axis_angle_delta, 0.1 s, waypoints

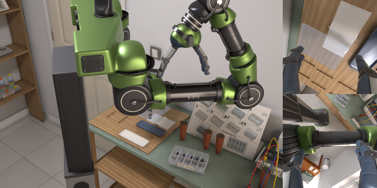R 244 -237 1645, 0 0 -100, 100 0 0, 126, tips 0 -75 146, 12 74 147, -12 74 147. L 362 575 937, 16 18 -97, -50 -83 -24, 126, tips 0 75 145, 12 -74 147, -12 -74 146. Base. Camera -67 -1083 2128, 17 83 -54, 98 -21 0

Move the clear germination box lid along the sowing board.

right position: 0.1 0.1 0.0; rotation: 0.18 0.98 0.03 0.1
left position: 1.1 1.6 0.2; rotation: -0.02 0.22 -0.98 30.2; thumb: 0.0 -0.1 0.1; index: 0.0 0.1 0.0; middle: 0.0 0.0 0.1
base: 0.0 0.0 0.0
